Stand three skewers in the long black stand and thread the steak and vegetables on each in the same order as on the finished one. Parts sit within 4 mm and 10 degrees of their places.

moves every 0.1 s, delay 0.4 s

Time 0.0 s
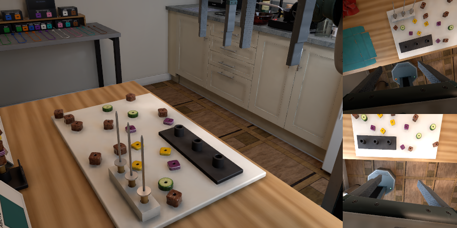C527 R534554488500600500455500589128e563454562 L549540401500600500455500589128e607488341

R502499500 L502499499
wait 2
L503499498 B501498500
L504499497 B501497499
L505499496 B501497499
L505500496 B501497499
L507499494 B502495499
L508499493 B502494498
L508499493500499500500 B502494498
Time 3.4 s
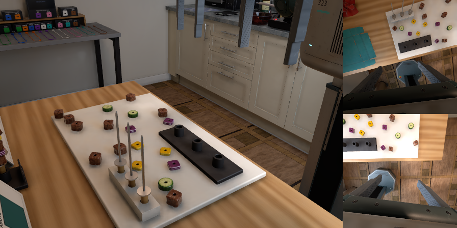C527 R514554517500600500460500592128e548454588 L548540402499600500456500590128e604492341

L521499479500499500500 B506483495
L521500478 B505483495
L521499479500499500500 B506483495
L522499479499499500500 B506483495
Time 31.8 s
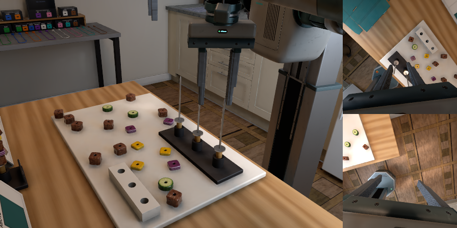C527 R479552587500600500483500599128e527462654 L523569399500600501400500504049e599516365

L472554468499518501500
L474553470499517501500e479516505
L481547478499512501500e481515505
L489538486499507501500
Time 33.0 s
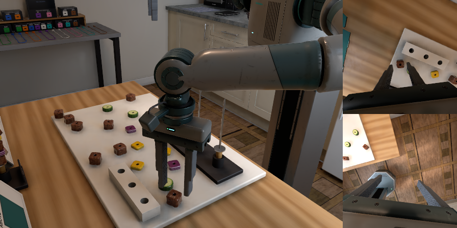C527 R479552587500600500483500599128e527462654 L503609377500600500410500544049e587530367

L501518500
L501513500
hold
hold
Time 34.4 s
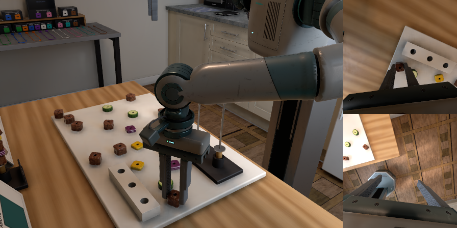C527 R479552587500600500483500599128e527462654 L503616377500600500410500544030e586533368

L516451517500509500500
L522442524500514500500
L527439528500517500500
Re498500499 L529438531500517500500e518477496
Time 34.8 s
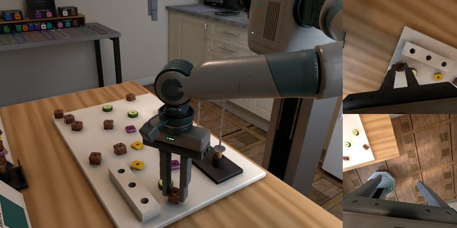C527 R479552587500600500483500599128e527462654 L503613377500600500410500544029e586532368

L530439532500518500500
L529438533501518499500
L530439532501518499500
L531441533501518499500
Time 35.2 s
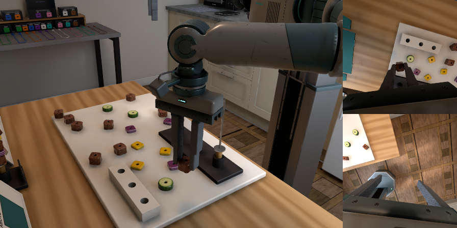C527 R479552587500600500483500599128e527462654 L510595385500600500418500557029e592526366

L533444535500517499500
L533455535500515499500
L531473533500512499500e506489500
L524488525501508499500e505494500
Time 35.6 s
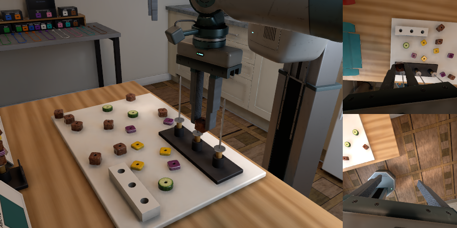C527 R479552587500600500483500599128e527463654 L519575395499600500431500572029e598519365

L515497515e503497500
hold
hold
hold
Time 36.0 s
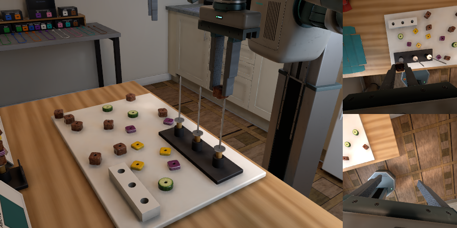C527 R479552587500600500483500599128e527462654 L529562405499600499444500583029e601515365

L501499501
L501500501
L501505501
L500511501
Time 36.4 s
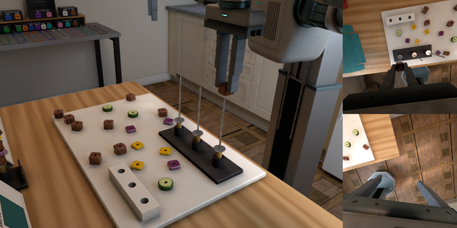C527 R479552587500600500483500599128e527463654 L531562408500600500446500584029e602514365

L500517501
L500523501
L501533501
L502544500
L502552500
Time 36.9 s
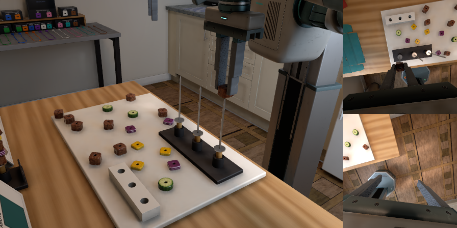C527 R479552587500600500483500599128e527462654 L531564408500600500445500584029e602514365

L502556500e503518499
L501556501e502515499
L501552501e500515499
L501541501
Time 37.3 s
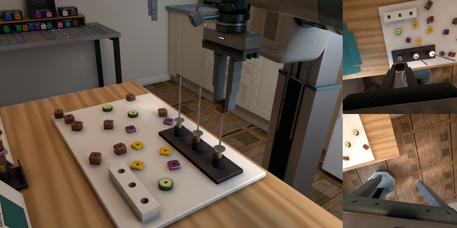C527 R479552587500600500483500599128e527463654 L531575408501600500445500584029e603518364

L501529501
L501516501
hold
hold
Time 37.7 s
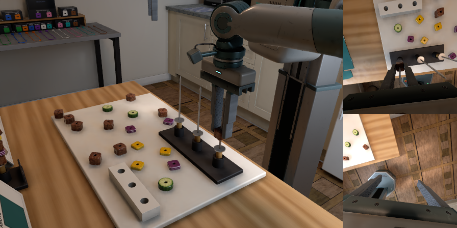C527 R479552587500600500483500599128e527463654 L531593408501600501445500584029e604524364

hold
hold
L501498500499500500521
L501495500
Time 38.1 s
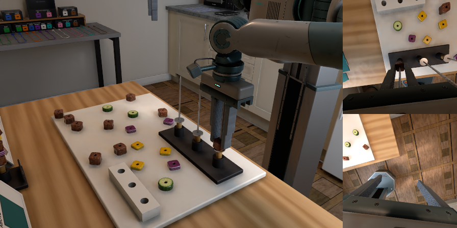C527 R479552587500600500483500599128e527463654 L531599408501600501445500584029e604526364

L501485500
L500472501500499501500
L500458501500492501500
L501449501500485500500
L501445500500479500500
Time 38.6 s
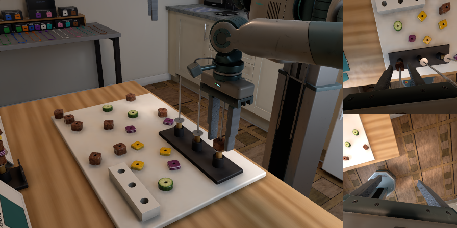C527 R479552587500600500483500599128e527463654 L531599408501600500445501584050e604526364

L500444500500476499500e495479501
L497443501500475500500
L493445501500474500500
L481457502500474500500
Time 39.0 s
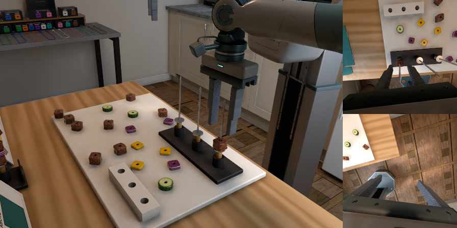C527 R479552587500600500483500599128e527463654 L531586408500600500438500578050e604523364

L469473502500474500500
L462498502500474500500
L461520502500474500500
L465536502500474500500e470509506
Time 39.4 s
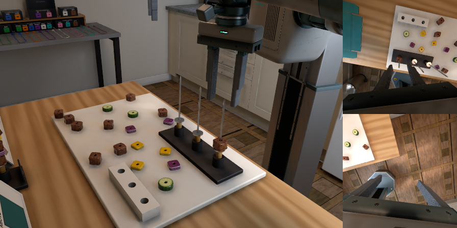C527 R479552587500600500483500599128e527463654 L529568408500600500418500557050e602516365

L468543502500475500500e472512506
L471546501500475501500e475513506
L474549501500475501500
L478551501500474501500
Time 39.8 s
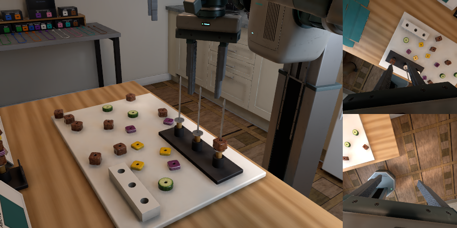C527 R479552587500600500483500599128e527463654 L518568409500600500405500531050e592514367

L482552501500474501500
L487553501500474501500
L491552501500476501500
L495547501500482501500
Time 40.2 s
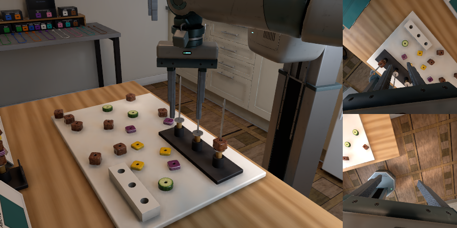C527 R479552587500600500483500599128e527463654 L509581409501600500400501507050e583518369

L498539500500489501500
L500525500
L501513500
hold
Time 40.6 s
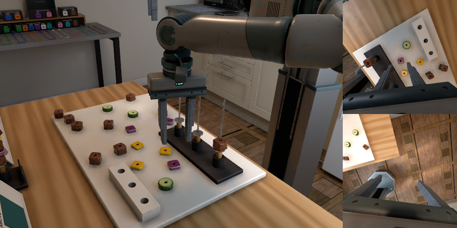C527 R479552587500600500483500599128e527463654 L503600409500600501403501475050e579525370

hold
hold
L500508500
L500517500e495504502
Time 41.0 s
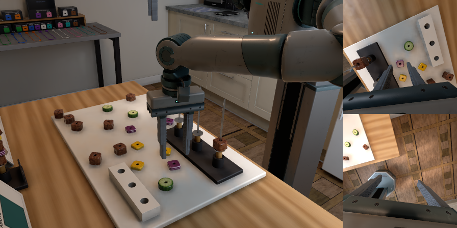C527 R479552587500600500483500599128e527463654 L503609409500600501405500468050e578530370

L501525501
R501499500 L501525501
L501518501
hold
hold
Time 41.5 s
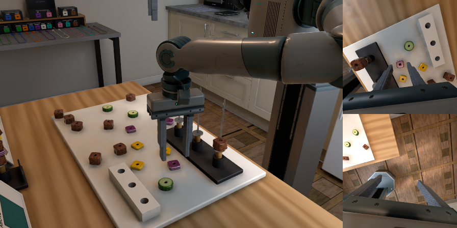C527 R479552587500600500483500599128e527463654 L503611409500600501405500468050e578531370

hold
L501499500
hold
L501499500499500500478
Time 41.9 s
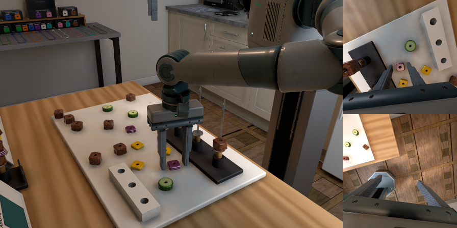C527 R479552587500600500483500599128e527463654 L502618409500600501405500468050e577533371

hold
hold
hold
L502492500
L503480500
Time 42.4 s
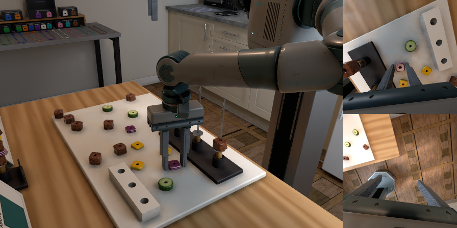C527 R479552587500600500483500599128e527463654 L503618409500600500405500468039e577533371

L507463500500498500500
L512448500501495500500
L517437500501493500500
L521432499500492500500
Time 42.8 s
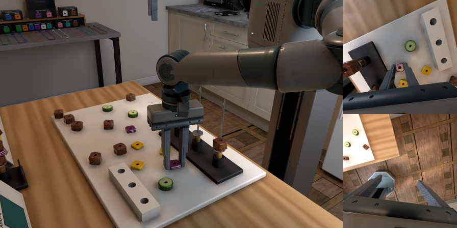C527 R479552587500600500483500599128e527463654 L503617409500600500405500468030e577533371

L523431500500492499500e517471495
L524431500500492499500
L524431500500492499500
L525432500500492499500
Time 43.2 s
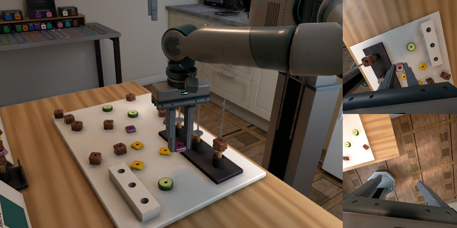C527 R479552587500600500483500599128e527463654 L506601409499600500407500463030e581528369

L530438500500492500500
L538448499500492500500
L542466499500493500500
L540487499500494499500
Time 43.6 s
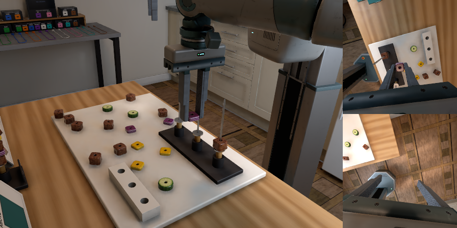C527 R479552587500600500483500599128e527463654 L513581409500600500410500456030e587519367

L531501499e524501496
hold
L508503500
hold
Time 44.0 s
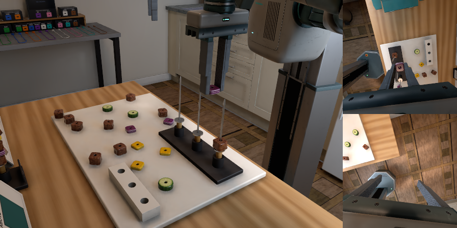C527 R479552587500600500483500599128e527463654 L525563409499600500415499448030e596513366

hold
hold
L502505501
L501512501
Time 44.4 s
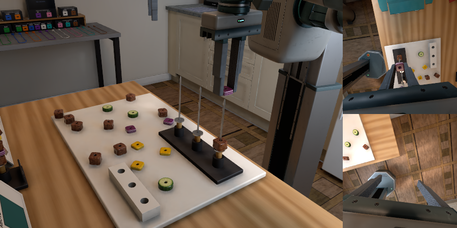C527 R479552587500600500483500599128e527462654 L531564408500600500416500446030e602513365

L501521500
L501527500
L501539500
L502549501
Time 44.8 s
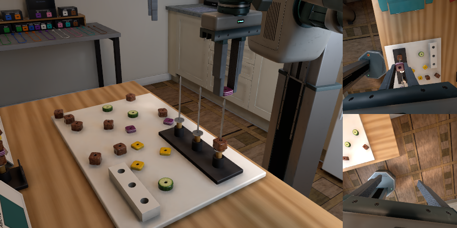C527 R479552587500600500483500599128e527462654 L531565408500600500416500446030e602514365

L501556500
L501556500e501519499
L501546501e499512500
L501533501e501509499
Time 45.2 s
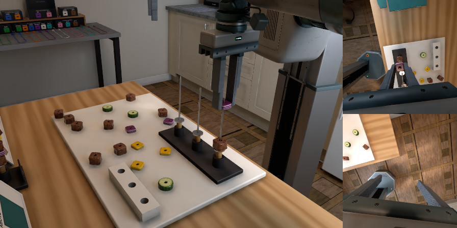C527 R479552587500600500483500599128e527462654 L531575408500600500416500446030e603517364

L501518501
L501508501
hold
hold
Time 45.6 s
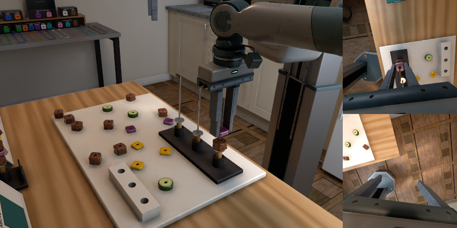C527 R479552587500600500483500599128e527462654 L531592408501600500416501446030e603523364

hold
L501498500500500500516
L501496500
L501486500
L501473501
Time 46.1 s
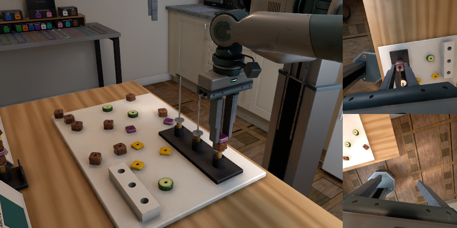C527 R479552587500600500483500599128e527463654 L531596408500600500416500446030e603524364

L501455501500499500500
L500442501
L498433501500498500500
L493432503e485473504
